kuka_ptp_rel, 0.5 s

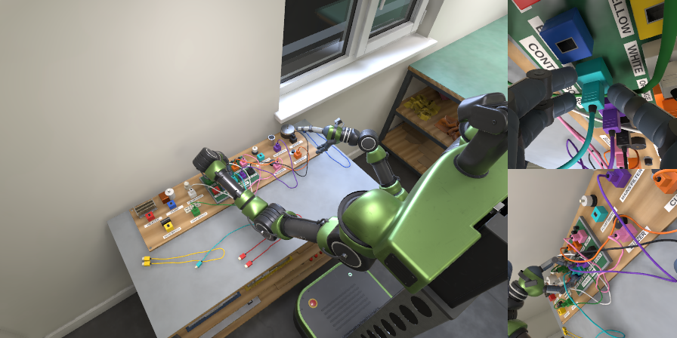R joints -7 -2 136 39 -50 144, 564 -68 1026, 68 37 -63, -44 -47 -76, 126, tips 0 -75 146, 12 74 146, -12 74 146. L joints 13 40 67 39 -87 151, 691 255 866, -21 -31 -93, 87 -49 -3, 24, tips 0 21 146, 12 -20 146, -12 -20 146. Torso joints 537. Base. Camera -55 610 1995, 51 -33 -79, -56 -83 -2

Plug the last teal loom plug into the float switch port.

L: PTP_REL {A1 -0.26, A2 1.19, A3 4.10, A4 -2.64, A5 -3.28, A6 1.73}
L: GRIP(23.9)
